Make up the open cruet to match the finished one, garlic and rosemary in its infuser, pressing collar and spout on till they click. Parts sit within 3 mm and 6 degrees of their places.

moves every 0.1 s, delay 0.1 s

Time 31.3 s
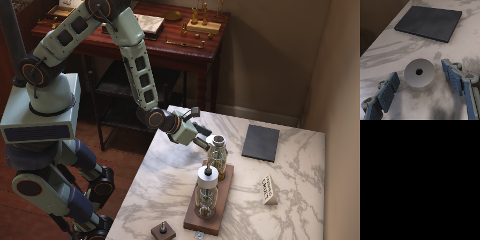C541 R527743505571566527535500406082e455613500

hold
hold
hold
hold
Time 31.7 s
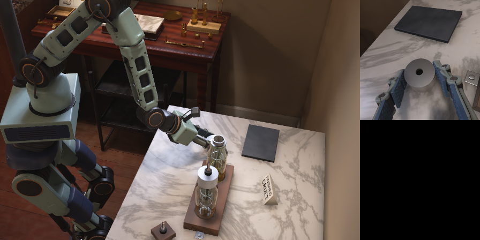C541 R527743505571566527535500406053e455613499

hold
hold
R500494501
R500487500
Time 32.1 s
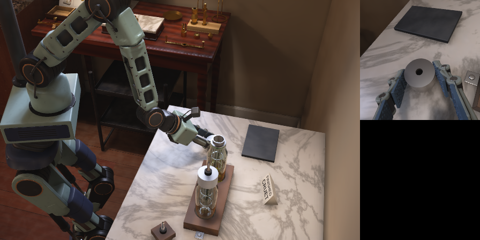C541 R527743505571566527535500406052e455613499

R500474499500501500500
R499463497501502501500
R499455495503503501500
R500451492504504501500
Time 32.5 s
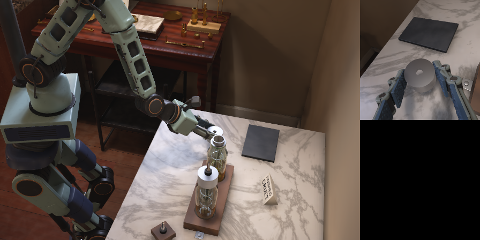C541 R527727504571566525532502405052e442603503

R500449492504504501500
R500448491504504501500
R500449487504505501500
R500451482504505501500
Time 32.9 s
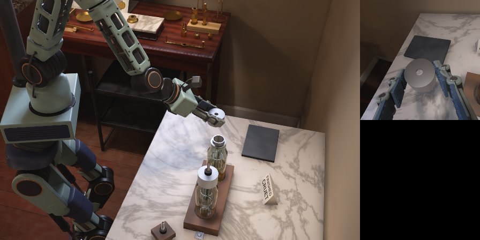C541 R527708500572565525526507404052e429595507

R499460474505506501500
R500467463506507501500
R500479454506507501500
R500491450505506501500
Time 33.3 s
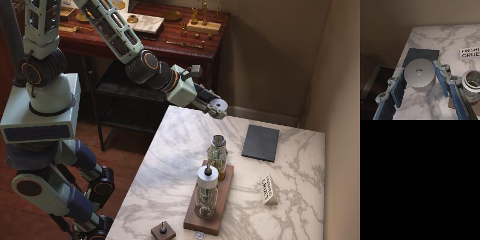C541 R527691487573565522517514403052e418591510

R501502453504505501500
R501507459503505501500
R500507471
R499504483500502500500
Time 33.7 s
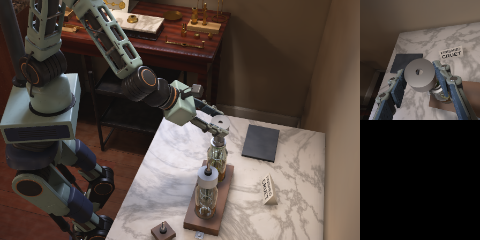C541 R526692468573565521510520403052e423594503

R500502492
R500501498500501500500
hold
hold
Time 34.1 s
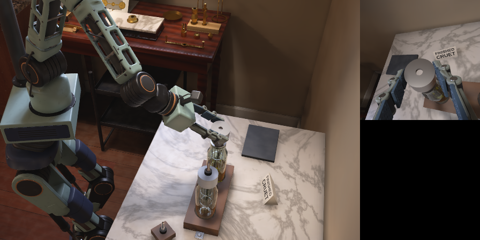C541 R526693464574565520508520402052e425595501

R500508501
R500515501
R500517500
R499513500
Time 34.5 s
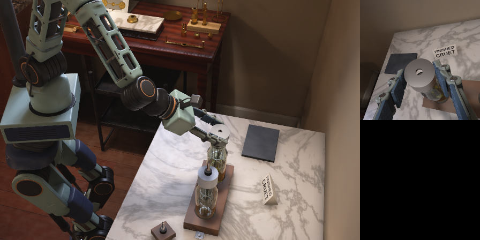C541 R526697465574565520509520402052e426595500

R499509502
R499506504498500499500
R500505505492500499500
R500506505487500498500
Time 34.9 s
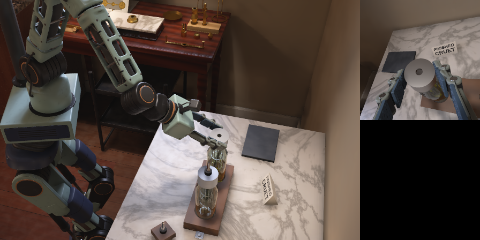C541 R526701466574565517509515402052e427596499

R500507504487500498500
R499506501490500499500
R499504500495500500500
hold
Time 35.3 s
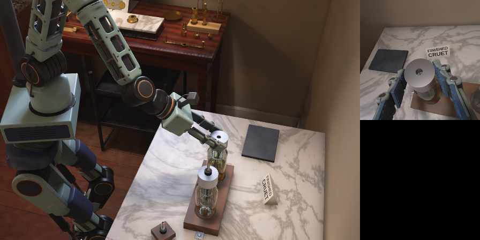C541 R525703467575566507509500400052e426595502

hold
hold
hold
hold
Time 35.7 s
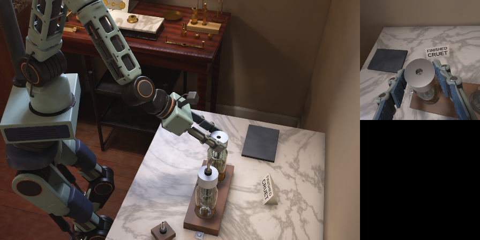C541 R525703467575566507509500400052e426595502

R500501500500500500517
hold
R500500500
hold
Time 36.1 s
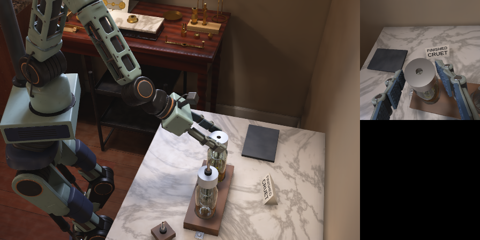C541 R525704467575566507509500400067e426595502

hold
hold
R500496500
R500489500
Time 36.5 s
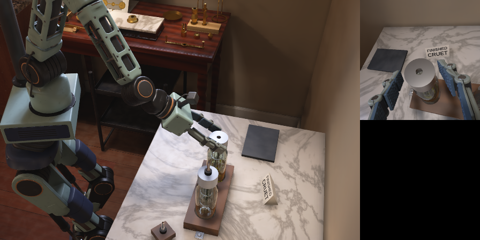C541 R525703467575566507509500400070e425594502

R500484500
R500482500
R500486500
hold
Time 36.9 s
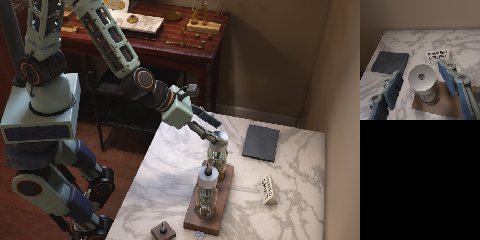C541 R525697467575566507509500400070e422593505

R500499500
hold
R500500500500500500464
hold
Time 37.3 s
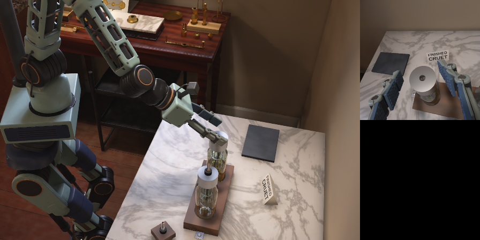C541 R525696467575566507509500400070e421592505

hold
hold
hold
hold
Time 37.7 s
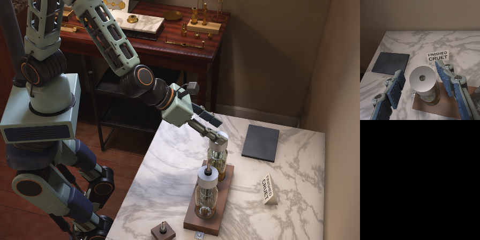C541 R525696467575566507509500400056e421593505

hold
hold
R500503500
R500509500
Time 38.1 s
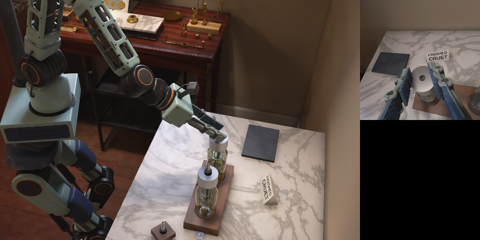C541 R525696467575566507509500400034e422593505

R500513499
R499515499
R500520500
R500523499
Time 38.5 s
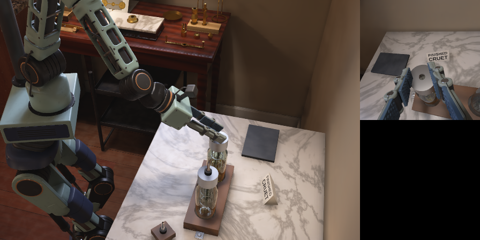C541 R525698467577564507509500400034e423593504

R500524500
R500525500
hold
hold
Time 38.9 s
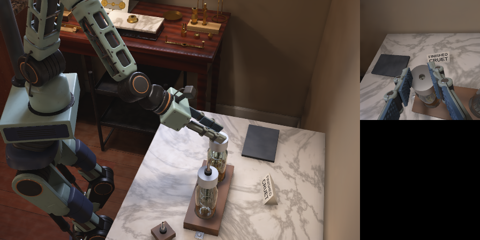C541 R525698467578562507509500400034e424594503

R500519500
R499512499
R494502498499501505500
R486494495499503504500
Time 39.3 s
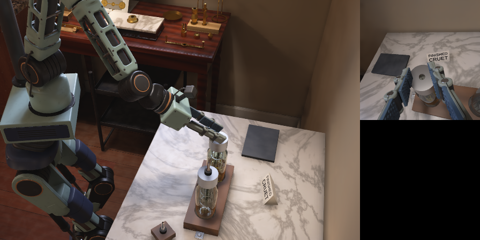C541 R524697467576564507509500400034e422593504

R472499489500506502500
R460509484500508501500
R454519481500509501500
R455520479500509500500
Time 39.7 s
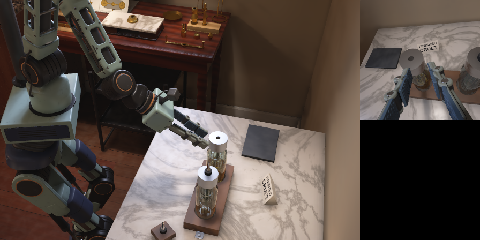C541 R511699462576565500499500400034e416591507

R458522474500509500500
R463522468500509500500
R470524463500509501500
R474524459500510501500
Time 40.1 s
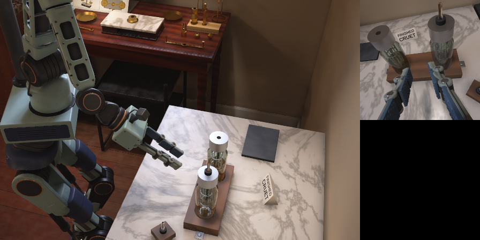C541 R492710448575565488484501401034e416592501

R479523457500510501500
R482522455500509500500
R486520457500508500500
R489518462500508500500
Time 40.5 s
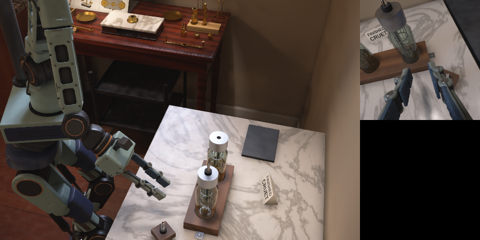C541 R484719432573565480472501404034e421596492

R493512474499506500500e505510483
R495508483499504501500
R498503492
hold
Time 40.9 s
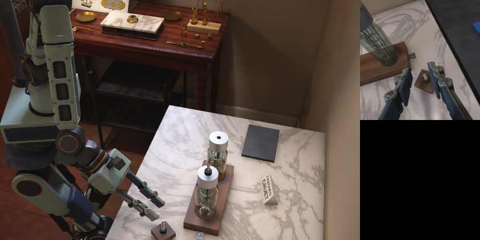C541 R481723422571566474465501406034e424601484

hold
hold
R503504500
R505509498
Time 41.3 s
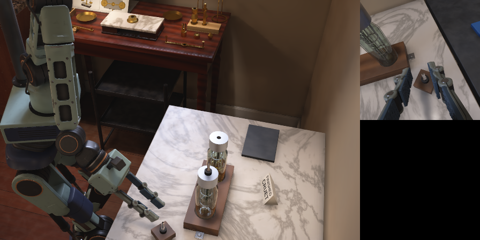C541 R481724421571566474465500406034e424602483

R509516497
R511521496
R509523497
R504522498
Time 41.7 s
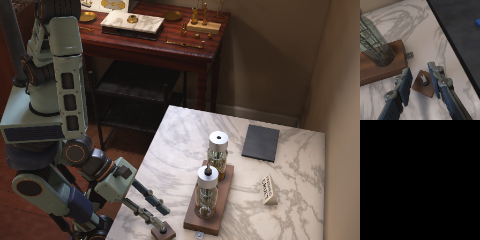C541 R485733420571566474466501406034e430608477

R501516499
R500511500
R500507500
R500502500
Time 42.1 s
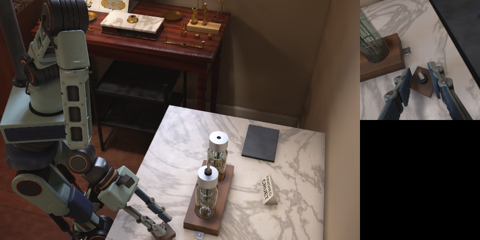C541 R485738420571566474465500406034e433611474

hold
R500500500500500500466
R500500500
hold
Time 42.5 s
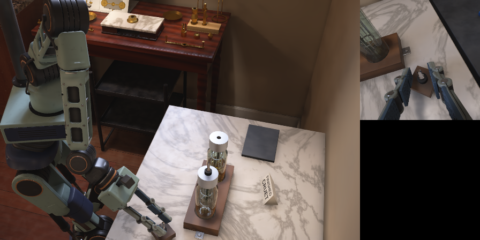C541 R485738420571566474465500406024e433612474

hold
hold
hold
hold
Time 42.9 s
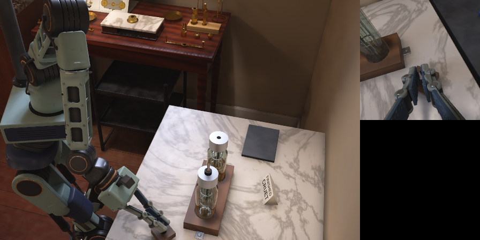C541 R485738420571566474465500406009e433611474

hold
R500495500
R500487500
R502475503
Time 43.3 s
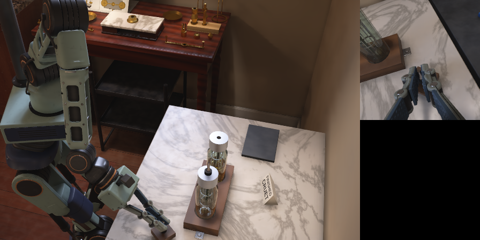C541 R485735420571566474465500406008e432610476

R505465507500499500500
R510459513500498500500
R515455519500497500500
R517456522500496500500
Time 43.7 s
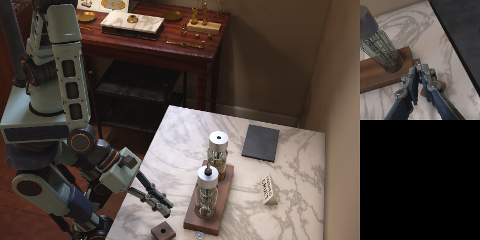C541 R489718425571566475467500405008e424599488

R518456523500496500500
R517457522501496500500
R519457523501496500500
R522460527500496500500
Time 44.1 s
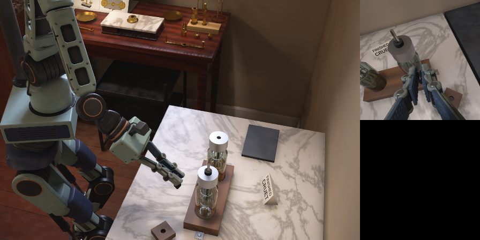C541 R496701433572566479472500404008e417593499

R524465530500497499500
R526473533500496499500
R530480537500496500500
R532489539500496500500
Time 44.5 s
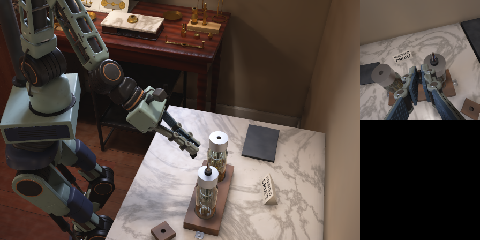C541 R508688446573566483477500403008e410589510

R533496541500496500500
R529503536500496500500
R525506531
R517506521500498500500
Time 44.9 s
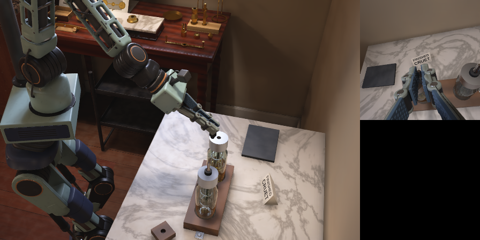C541 R523687464574566487483500401008e412589513

R510504514
R504502506
hold
hold
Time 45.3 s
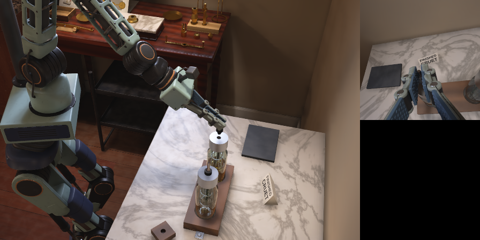C541 R526688467574566488484499401008e414589513

hold
hold
R500504499
R500508499
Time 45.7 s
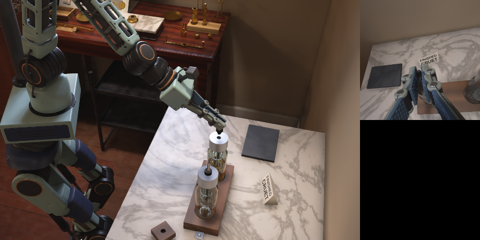C541 R526688467574566488484499401008e414589513

R500510499
R499510500
R499511500
R500512500
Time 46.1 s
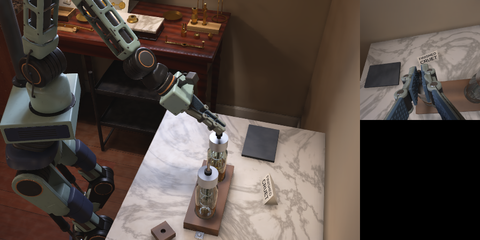C541 R526693467574566488484499401008e416590512

R500513500
R499513500
R500518500
R500522500501500502500
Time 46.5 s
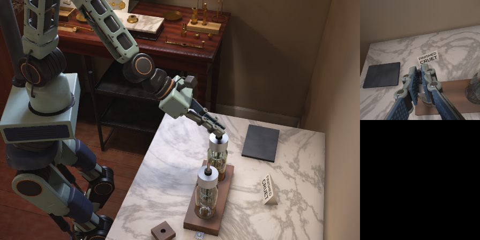C541 R526695467576564488484499401009e418591510

hold
R499518500
R500512500
R500506500
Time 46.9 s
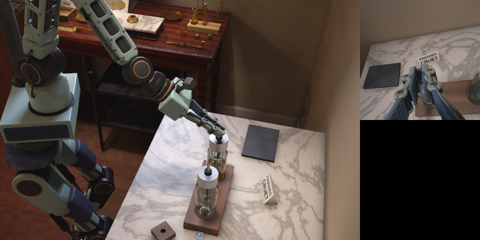C541 R526695467576563488484500401008e419591510

R500499500
R500493500
R500492500
hold
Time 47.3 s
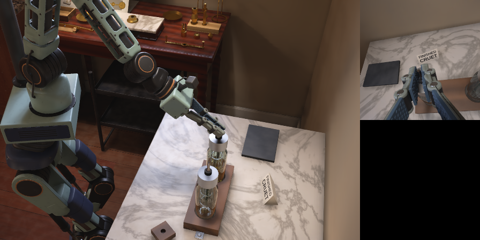C541 R526694467574566488484500401008e417591511

hold
hold
hold
hold
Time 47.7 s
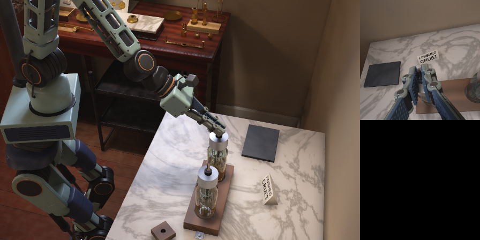C541 R526694467574566488484500401008e417590511

R500503500
R500507500500500500519
hold
R499501500
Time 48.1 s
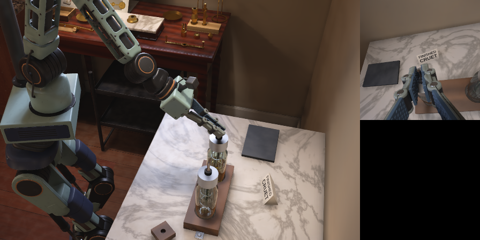C541 R526695467574566488484500401010e418591510

hold
R500501500
hold
hold
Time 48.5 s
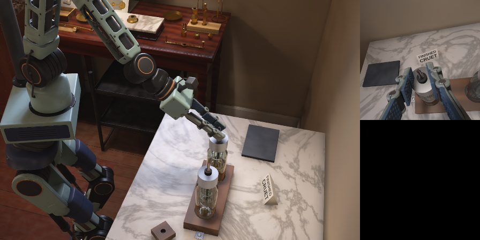C541 R526695467574566488484500401028e418591510

R500496500
R499490500
R497480501
R493472501
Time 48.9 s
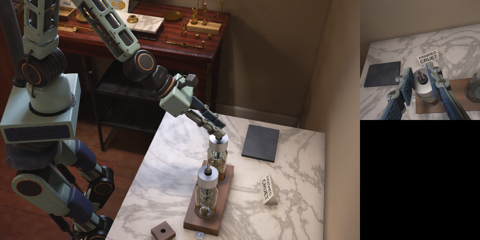C541 R525691467574566488484500401028e415590512

R480471503
R468475504
R465480504
R469486504
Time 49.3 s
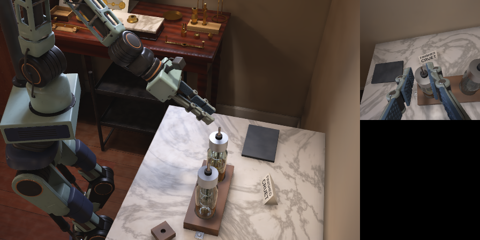C541 R516680469574566488484500401028e404587518

R478492503
R486496502
R494499501
R499500500
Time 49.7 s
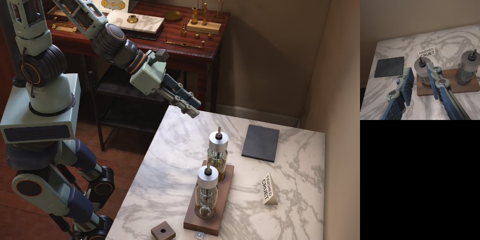C541 R507677470574566488484500401028e393587523

hold
hold
hold
hold
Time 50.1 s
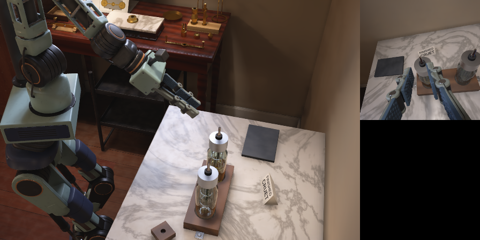C541 R507677470574566488484500401028e393587523

hold
hold
hold
hold
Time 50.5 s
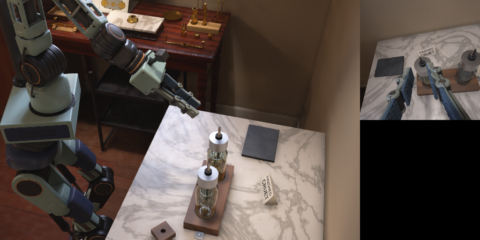C541 R507677470574566488484500401028e393587523

hold
hold
hold
hold
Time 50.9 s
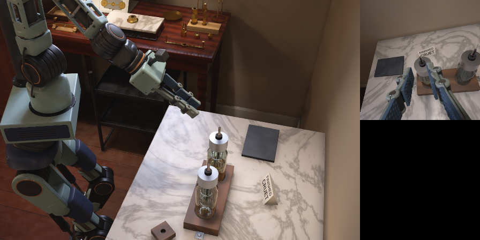C541 R507677470574566488484500401028e393587523

hold
hold
hold
hold
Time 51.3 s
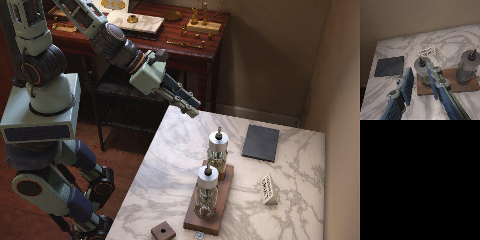C541 R507677470574566488484500401028e393587523

done
